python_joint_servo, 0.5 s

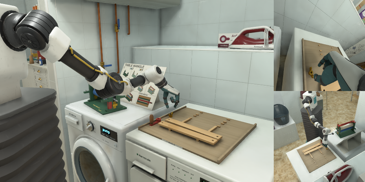R joints 36 27 51 -10 -69 59, 533 -578 929, 0 -1 -100, 35 -94 1, 15, tips 15 25 125, 15 68 125, 7 43 74, -10 40 66, -21 39 60. Torso joints 444. Base. Camera -559 -630 1306, 94 22 -26, 22 -98 -2
arm.servo_j([0.637, 0.475, 0.894, -0.170, -1.206, 1.022])
arm.gripper.move(0.015)
arm.move_thumb(0.015, 0.025, 0.125)
arm.move_index(0.015, 0.068, 0.125)
arm.move_middle(0.007, 0.043, 0.074)
arm.move_ring(-0.010, 0.040, 0.066)
arm.move_little(-0.021, 0.039, 0.060)
torso.move(0.444)
base.move(0.000, 0.000, 0.000)

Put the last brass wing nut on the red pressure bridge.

arm.servo_j([0.673, 0.436, 0.673, -0.236, -1.026, 1.082])
arm.move_index(0.015, 0.069, 0.125)
